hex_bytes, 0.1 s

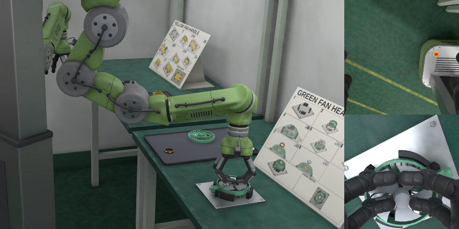R 212 701 1317, -1 99 -14, -100 0 8, 0, tips 19 -11 128, 18 5 127, -18 16 131, -18 -16 130. L -430 589 1996, 0 100 0, 76 0 -64, 126, tips 18 74 147, 18 -74 147, -18 -74 147, -18 74 147. Base. Camera 745, 2 35 94, 100 -5 0

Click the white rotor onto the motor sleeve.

7F180581E800800800FFE800800800800800800800800800800800800800800800800800800000800800800800800800800800800800800800800800800
